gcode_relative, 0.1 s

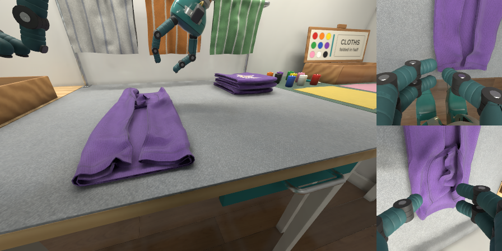R 594 -77 901, 15 49 -86, -8 87 49, 40, tips 0 -29 146, 12 28 147, -12 28 146. L 386 103 936, 1 -18 -98, 0 -98 18, 5, tips 0 12 146, 12 -11 146, -12 -11 146. Base. Head -15 28. Camera 181 -24 921, 85 -23 -47, -26 -97 0

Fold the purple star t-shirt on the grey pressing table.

T1 G91 G1 X0.6 Y2.1 Z0.1 A-0.2 B1.0 C-2.1 S28.3
T2 G91 G1 X0.0 Y0.0 Z0.0 A0.0 B0.0 C0.0 S5.9
